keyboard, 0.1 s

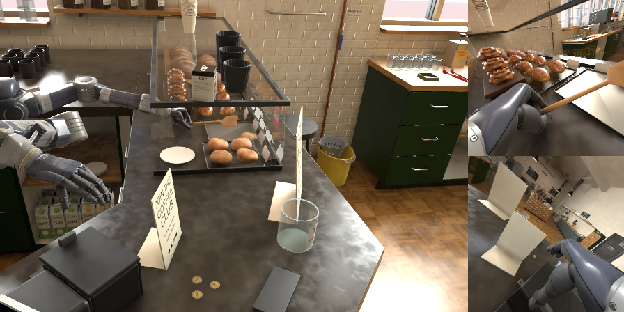R -316 548 744, 37 93 -5, 92 -38 -14, 96, tips 15 -12 123, 21 106 124, 4 106 125, -13 107 122, -28 104 102. L -157 729 1557, 54 84 7, -21 21 -96, 0, tips 15 -43 122, 17 -53 123, 6 -43 72, -10 -40 64, -21 -40 58. Camera 750, 3 49 87, 100 -5 0

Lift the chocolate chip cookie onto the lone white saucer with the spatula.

L> thumb -1 0 1 middle 1 0 -2 ring 0 0 -2
